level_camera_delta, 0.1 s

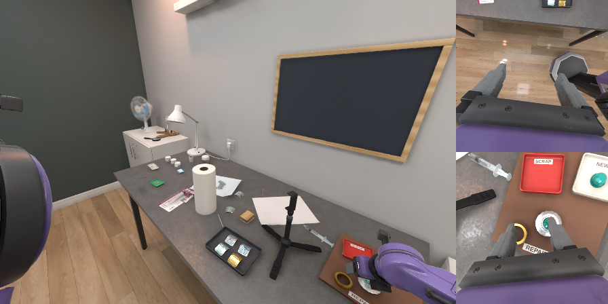R 419 561 383, 16 85 51, 96 0 -29, 59. L -393 194 298, 28 92 27, 64 3 -77, 94. Base. Camera 629, 0 37 93, 100 0 0

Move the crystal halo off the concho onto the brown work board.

R518499494522500494500 L500500500 B500500500
